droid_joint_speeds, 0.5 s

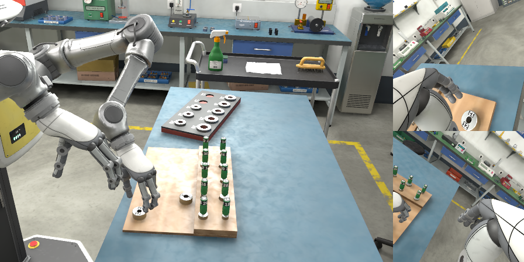R joints 51 94 -16 115 -91 87 -141, 495 -356 261, 0 0 -100, 100 0 0, 104, tips 9 -10 133, 25 112 135, 7 113 135, -11 113 131. L joints 110 25 -105 115 50 -53 103, 540 -175 64, 4 -2 -100, -85 53 -4, 63, tips 12 -11 134, 26 -90 136, 7 -91 136, -11 -44 71. Torso joints 591. Base. Camera 795 -953 694, -12 88 -46, 99 15 3

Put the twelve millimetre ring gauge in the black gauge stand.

[0.00, 0.00, 0.00, 0.00, 0.00, 0.00, 0.00, 0.00, 0.000, 0.000, 0.000, 0.000, 0.000, 0.000, 0.000, 0.000, 0.000, 0.000, 0.000, 0.000, -0.03, -0.01, -0.01, -0.01, -0.03, -0.01, 0.01, 0.41, 0.001, -0.005, 0.000, 0.000, 0.004, 0.000, 0.000, 0.004, 0.000, 0.000, 0.000, 0.000, 0.000, 0.000, 0.000, 0.000]
